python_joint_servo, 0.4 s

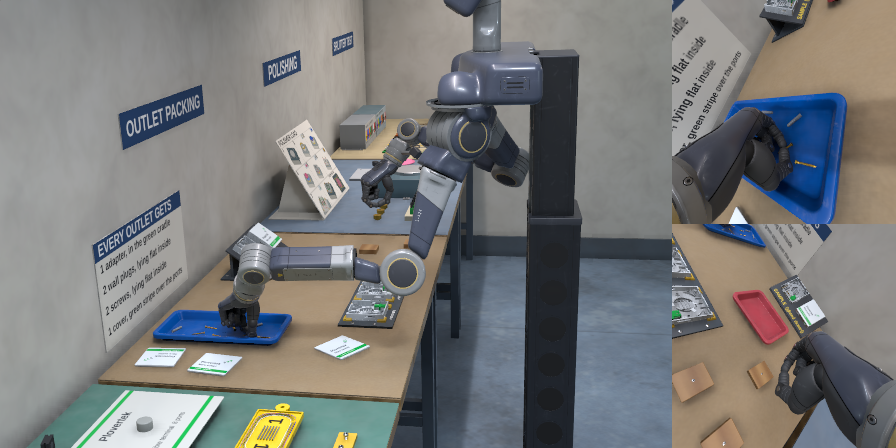R joints -65 -47 94 106 75 -77 -44, 346 -397 127, 1 0 -100, 87 49 0, 0, tips 18 39 106, 19 51 107, 6 43 69, -10 41 61, -21 40 55. L joints 35 31 -33 63 48 -70 -62, 550 232 -2, 0 0 -100, -64 76 0, 0, tips 17 -38 106, 19 -53 107, 6 -44 67, -10 -41 60, -21 -40 54. Torso joints 632. Base. Camera -10 1887 756, 20 -94 -28, -98 -19 -4
right.servo_j([-1.141, -0.827, 1.649, 1.854, 1.304, -1.341, -0.776])
right.gripper.move(0.000)
right.move_thumb(0.018, 0.039, 0.106)
right.move_index(0.019, 0.051, 0.107)
right.move_middle(0.006, 0.043, 0.069)
right.move_ring(-0.010, 0.041, 0.061)
right.move_little(-0.021, 0.040, 0.055)
left.servo_j([0.618, 0.541, -0.571, 1.104, 0.843, -1.230, -1.084])
left.gripper.move(0.000)
left.move_thumb(0.017, -0.038, 0.106)
left.move_index(0.019, -0.053, 0.107)
left.move_middle(0.006, -0.044, 0.067)
left.move_ring(-0.010, -0.041, 0.060)
left.move_little(-0.021, -0.040, 0.054)
torso.move(0.632)
base.move(0.000, 0.000, 0.000)

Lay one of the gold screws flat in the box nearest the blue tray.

right.servo_j([-1.140, -0.827, 1.649, 1.855, 1.304, -1.342, -0.776])
right.move_thumb(0.018, 0.042, 0.105)
right.move_index(0.019, 0.049, 0.106)
right.move_ring(-0.010, 0.042, 0.061)
left.servo_j([0.627, 0.551, -0.567, 1.164, 0.833, -1.286, -1.042])
left.move_thumb(0.018, -0.042, 0.104)
left.move_index(0.020, -0.049, 0.106)
left.move_middle(0.006, -0.044, 0.064)
left.move_ring(-0.010, -0.042, 0.058)
left.move_little(-0.021, -0.041, 0.052)
